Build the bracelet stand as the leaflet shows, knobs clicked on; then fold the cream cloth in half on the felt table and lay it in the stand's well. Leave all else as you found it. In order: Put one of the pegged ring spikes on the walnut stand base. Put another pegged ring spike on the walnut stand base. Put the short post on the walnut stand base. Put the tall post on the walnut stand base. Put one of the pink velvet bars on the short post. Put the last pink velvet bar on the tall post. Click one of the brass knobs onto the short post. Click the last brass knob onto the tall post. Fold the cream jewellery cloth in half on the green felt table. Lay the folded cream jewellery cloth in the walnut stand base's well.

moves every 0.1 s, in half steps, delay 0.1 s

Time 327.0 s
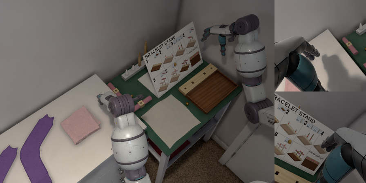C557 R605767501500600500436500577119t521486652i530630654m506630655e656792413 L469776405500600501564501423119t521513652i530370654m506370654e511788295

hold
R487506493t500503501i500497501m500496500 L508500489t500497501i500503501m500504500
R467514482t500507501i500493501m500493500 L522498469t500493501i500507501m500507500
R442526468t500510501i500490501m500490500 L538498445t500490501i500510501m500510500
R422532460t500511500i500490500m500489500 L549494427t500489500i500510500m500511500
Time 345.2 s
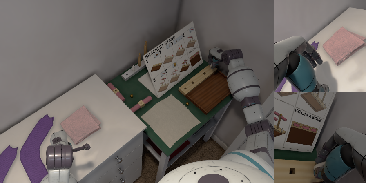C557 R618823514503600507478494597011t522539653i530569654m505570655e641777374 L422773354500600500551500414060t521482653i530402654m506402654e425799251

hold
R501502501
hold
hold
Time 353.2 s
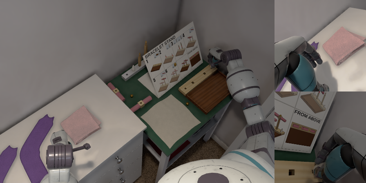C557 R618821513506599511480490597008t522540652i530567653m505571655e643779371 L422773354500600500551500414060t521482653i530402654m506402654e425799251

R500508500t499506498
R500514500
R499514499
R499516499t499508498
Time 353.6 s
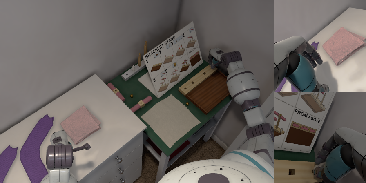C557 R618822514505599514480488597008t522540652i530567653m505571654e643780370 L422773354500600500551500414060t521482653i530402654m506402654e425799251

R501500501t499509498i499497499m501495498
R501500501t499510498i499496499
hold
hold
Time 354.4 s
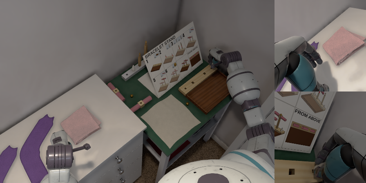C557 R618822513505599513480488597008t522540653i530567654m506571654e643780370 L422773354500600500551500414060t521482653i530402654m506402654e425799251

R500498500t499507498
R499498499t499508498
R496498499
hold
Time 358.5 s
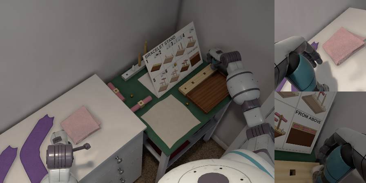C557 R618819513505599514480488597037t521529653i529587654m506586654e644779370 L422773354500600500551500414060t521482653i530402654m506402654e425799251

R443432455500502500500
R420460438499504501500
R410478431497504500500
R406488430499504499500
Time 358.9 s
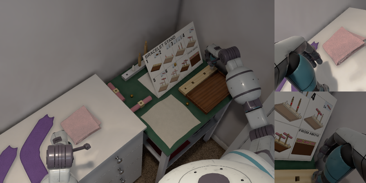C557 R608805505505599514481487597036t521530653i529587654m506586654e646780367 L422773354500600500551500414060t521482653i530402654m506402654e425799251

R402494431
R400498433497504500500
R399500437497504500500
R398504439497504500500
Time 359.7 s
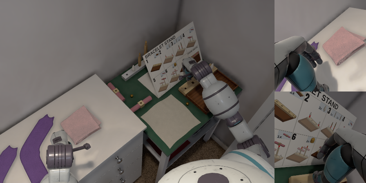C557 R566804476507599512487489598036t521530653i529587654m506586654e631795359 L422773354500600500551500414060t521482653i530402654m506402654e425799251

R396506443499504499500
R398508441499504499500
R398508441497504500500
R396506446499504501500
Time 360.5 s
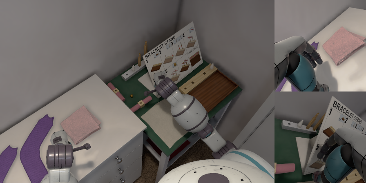C557 R525807455508599511493490599036t521530653i529587654m506586654e601805358 L422773354500600500551500414060t521482653i530402654m506402654e425799251

R387502518499504499500e401488535
R394500542499504501500e400478539
R404496563499504501500e404468546
R421498583500504500500e416458552
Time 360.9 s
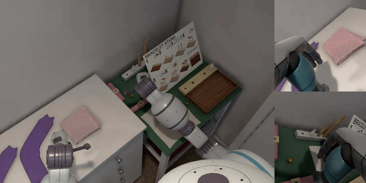C557 R502807459509599509496491600036t521530653i529586654m506586654e581800366 L422773354500600500551500414060t521482653i530402654m506402654e425799251

R440504595
R461506608501502501500
R478508613
R497512617
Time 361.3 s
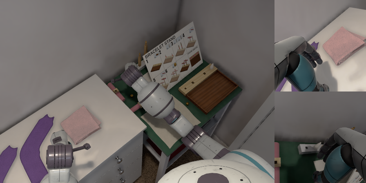C557 R490808478510599508498492600036t521530653i529586654m506586654e567790377 L422773354500600500551500414060t521482653i530402654m506402654e425799251

R508512617
R515514610
R515516596
R512524571
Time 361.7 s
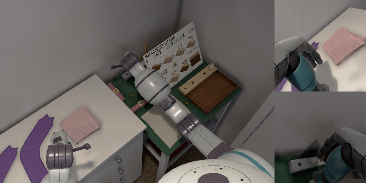C557 R491810498510599508498492600036t521530653i529586654m506586654e562781384 L422773354500600500551500414060t521482653i530402654m506402654e425799251

R507530541
R506530517
R503516506
hold
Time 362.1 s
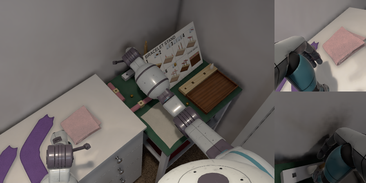C557 R492815508509599508498492600036t521530653i529586654m506586654e559776388 L422773354500600500551500414060t521482653i530402654m506402654e425799251

hold
hold
hold
hold
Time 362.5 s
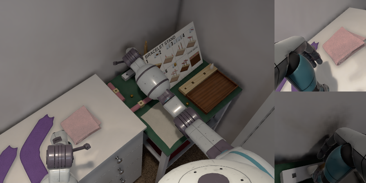C557 R492816508509599509498491600036t521530653i529586654m506586654e560776388 L422773354500600500551500414060t521482653i530402654m506402654e425799251

R501520504t500503500i500498500m500497500
R500542508500498500500t500501500i501500500m499500500
R499556510t500505499i500498500m500499500
R499552507t500501500m500499500
R500540503t500501500i500499500m500499500
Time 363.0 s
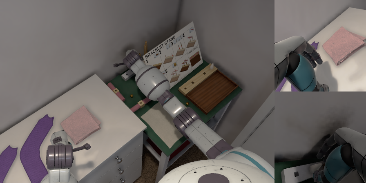C557 R492822510509599509497491600033t522532653i530586654m506585654e559776388 L422773354500600500551500414060t521482653i530402654m506402654e425799251

R500530500t500504500i500498500m500498500
R500514500t500500501m500499500
Rt500502500
Rt500498500
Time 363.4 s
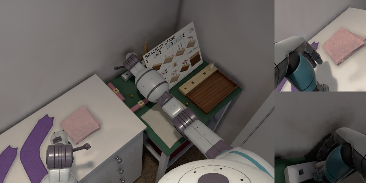C557 R492829510509599509497491600028t522534653i530583654m506583654e558777387 L422773354500600500551500414060t521482653i530402654m506402654e425799251

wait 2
Rt500503500i500498500m500497500
Ri500496500m500496500
Rt500504500m500496500
Rt500503500i500496500m500496500
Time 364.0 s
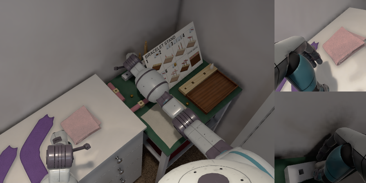C557 R492829510509599509497491600023t522537653i530580654m506580654e558777387 L422773354500600500551500414060t521482653i530402654m506402654e425799251

Rt500503500i500496500m500496500
Rt500503500m500496500
Rt500503500i500496500m500496500
Rt500503500i500496500m500495500
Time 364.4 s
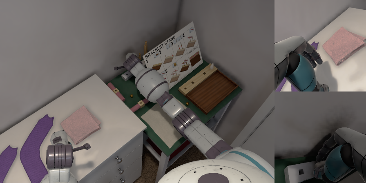C557 R492829510509599509497491600016t522539653i530576654m506576654e558777387 L422773354500600500551500414060t521482653i530402654m506402654e425799251

Rt500499500i500501500m500500501
Rt500504499i500499499m500500499
Rt500509497i500496498m500499498
Rt500510497i500495498m500497498
R500500500i500495499
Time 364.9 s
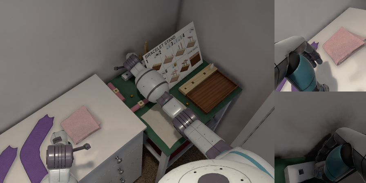C557 R492829510509599509497491600014t522541653i530575654m506575654e558777387 L422773354500600500551500414060t521482653i530402654m506402654e425799251

Rt500505499i500497499
hold
hold
R500484500e507496507
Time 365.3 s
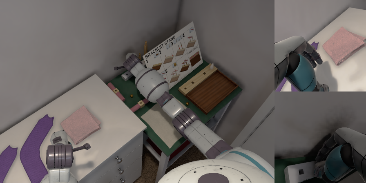C557 R492829510509599509497491600013t522541653i530574654m505575654e558777387 L422773354500600500551500414060t521482653i530402654m506402654e425799251

R500464497
R499436490t501507498i500497499
R496422476
R488430446i500496499
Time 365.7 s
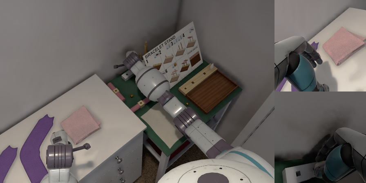C557 R492820509509599510497491600013t522541653i530574653m505575654e561777388 L422773354500600500551500414060t521482653i530402654m506402654e425799251

R482450415t500508498m501496499
R482476393t500509498i499495499
R489486388
R506494388e538554450
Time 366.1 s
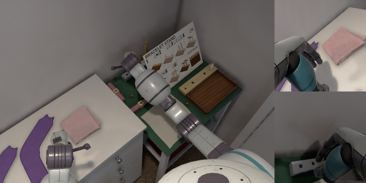C557 R489811495508599510497490599013t522541653i530574654m506575654e564785382 L422773354500600500551500414060t521482653i530402654m506402654e425799251

R523498391e549552450
R543498396
R556500401496502499500
R567500406
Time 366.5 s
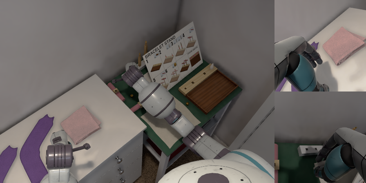C557 R495810471508599510497490599012t522541653i530574654m506575654e577798369 L422773354500600500551500414060t521482653i530402654m506402654e425799251

R573500412
R581504420499502499500e582532451
R587504429
R599506445
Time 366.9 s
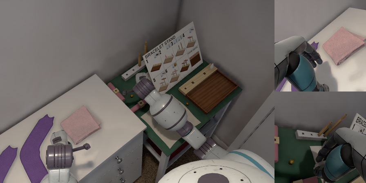C557 R508810455508599510498490599012t522541653i530574654m506575654e588804360 L422773354500600500551500414060t521482653i530402654m506402654e425799251

R604508462
R610512488
R612512509
R608512533499502499500e579486491
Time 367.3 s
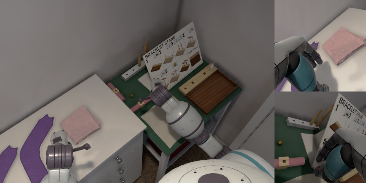C557 R531811448509599510498490600012t522541653i530574654m506575654e611807351 L422773354500600501551500414060t521482653i530402654m506402654e425799251

R601512549e569480501
R597514561499502499500e561478507
R594512564e552478507
R594512564e550478507
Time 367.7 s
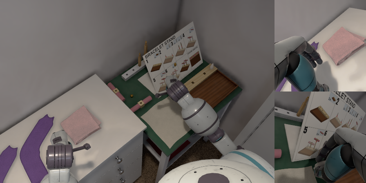C557 R551814458509599509499491600012t522541653i529574654m506575654e624803352 L422773354500600501551500414060t521482653i530402654m506402654e425799251

R591512561e547478507
R581516554e540480505
R565520545e530484501
R540526528e516494496
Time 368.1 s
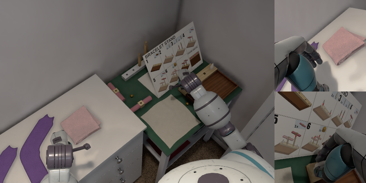C557 R568817470509599508500492600012t522541653i529574654m506575654e632799353 L422773354500600500551500414060t521482653i530402654m506402654e425799251

R517530514e506502491
R501524501e500506492
Re501502496
R499500499
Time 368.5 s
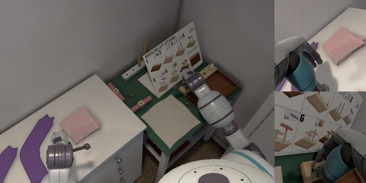C557 R572821473509599509500491600012t522541653i529574654m506575654e632799352 L422773354500600500551500414060t521482653i530402654m506402654e425799251

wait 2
R500500500
hold
R500502500
R499506499501500501500
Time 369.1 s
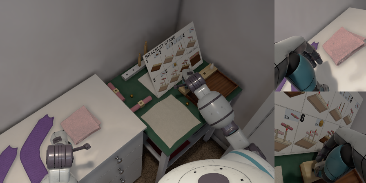C557 R572822473509599509500491600012t522541653i529574654m506575654e633799352 L422773354500600500551500414060t521482653i530402654m506402654e425799251

R499510499
R499512499501500501500
R500510500
R500510500
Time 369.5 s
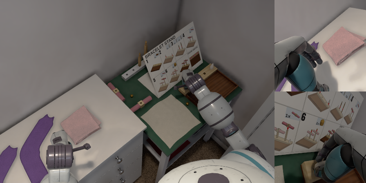C557 R572824473509599510500490600012t522541653i529574654m506575654e632800351 L422773354500600500551500414060t521482653i530402654m506402654e425799251

R501510501
R501510501
R500510500t500510497m500495498
R500510500
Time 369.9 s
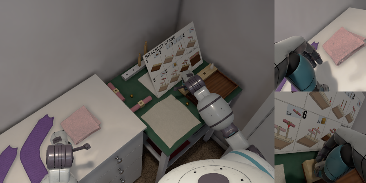C557 R572825473509599510500490600012t522541653i529574654m506575654e632800350 L422773354500600500551500414060t521482653i530402654m506402654e425799251

R500512500t500506498i500498499m500496498
R500512500
R500510500
hold
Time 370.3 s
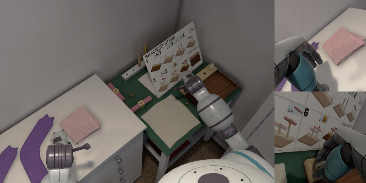C557 R572828473509599510500490600013t522541653i530574654m506574654e632800349 L422773354500600500551500414060t521482653i530402654m506402654e425799251

Rt500507498i500497499
Rt500508498i500496499
Rt500509497i500495499m500495498
R500500500
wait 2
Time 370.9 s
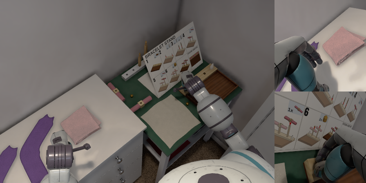C557 R572828473509599510500490600012t522542652i530574654m505575654e632801349 L422773354500600500551500414060t521482653i530402654m506402654e425799251

hold
Rt500508498i500496499m501496499
R500502500t500503499i500498499m500498499
Rt500499500i500501500m499500500
R500504500m500501500
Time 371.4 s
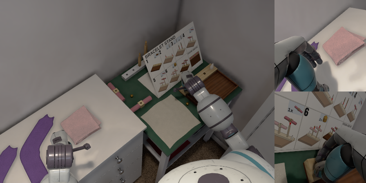C557 R572828473509599510500490600012t522541652i530573654m506575654e632801349 L422773354500600500551500414060t521482653i530402654m506402654e425799251

Rt500499500i500501500
Rt500499500i500501500m500502500
Rt500497500i500503500m500503500
Rt500492500i500508500m500508499
Rt500486501i500512501m501511500
Rt500484501m501508500
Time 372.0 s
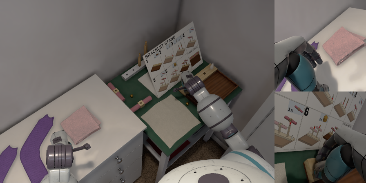C557 R572828473509599510500490600023t522538652i530580654m505581654e632801349 L422773354500600500551500414060t521482653i530402654m506402654e425799251

R500502500t500485501i500505500
Rt500488501
R500502500
R500482500t499495501
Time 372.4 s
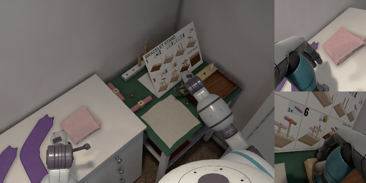C557 R572828473508599510500490600042t522525653i530587654m506587654e632800349 L422773354500600500551500414060t521482653i530402654m506402654e425799251

R500456500t499497501
R497422494t500504500
R490404485t500508500
R474406463
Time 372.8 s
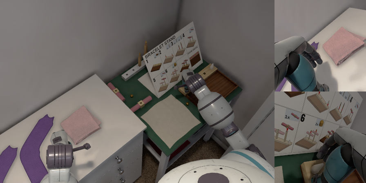C557 R572820473509599510500490600046t521521654i530587654m506587654e633799351 L422773354500600500551500414060t521482653i530402654m506402654e425799251

R457422441t500505500
R446446421
R438466414e486514486
R447502423
